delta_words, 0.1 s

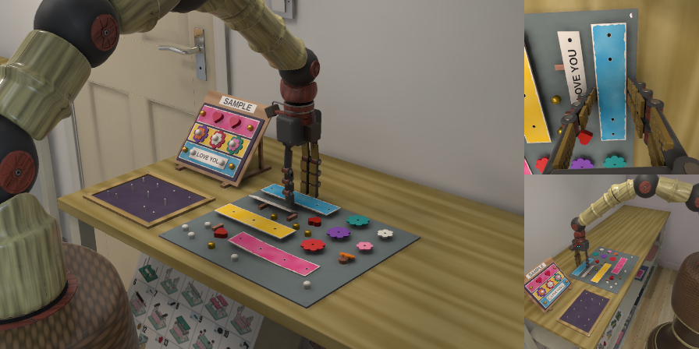R 60 688 1527, 0 100 0, 70 0 72, 50. Base. Camera 716, -1 39 92, 100 3 0

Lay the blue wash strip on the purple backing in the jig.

R right 1 close 5 B500500500
